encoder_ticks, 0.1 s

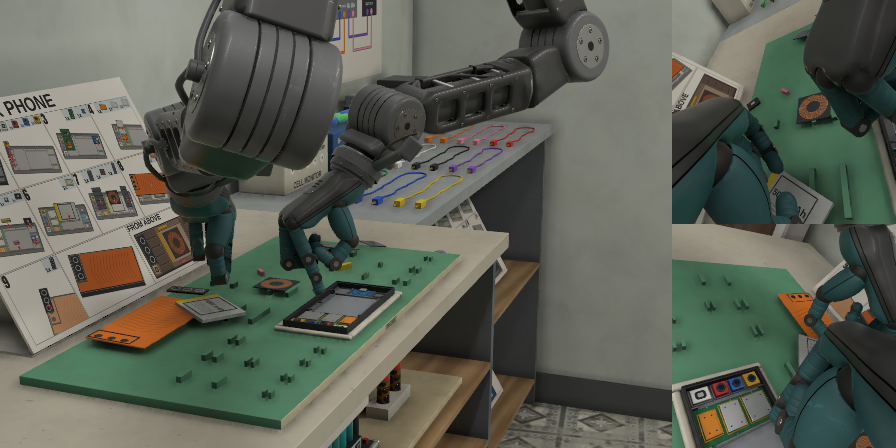R joints -24 27 -58 119 -16 -47 29, 141 37 49, -10 11 -99, 76 65 0, 0, tips 21 44 80, 17 46 124, 6 43 74, -10 40 66. L joints -13 41 -43 120 34 -47 -20, 244 82 53, -6 -1 -100, -41 91 1, 10, tips 17 -29 106, 17 -65 108, 6 -43 74, -10 -40 66. Torso joints 534. Base. Camera -337 1139 419, 37 -90 -24, -93 -38 -1
1775,2358,1387,3403,1861,1510,2380,0,21,44,80,17,46,124,6,43,74,-10,40,66,1903,2517,1559,3413,2436,1510,1816,10,17,-29,106,17,-65,108,6,-43,74,-10,-40,66,534,0,0,2048

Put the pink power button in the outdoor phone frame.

1764,2447,1421,3456,1907,1537,2385,0,21,44,80,17,49,125,6,43,75,-9,40,66,1899,2397,1549,3384,2295,1454,1909,11,17,-29,107,17,-65,108,6,-43,75,-10,-41,66,534,0,0,2048
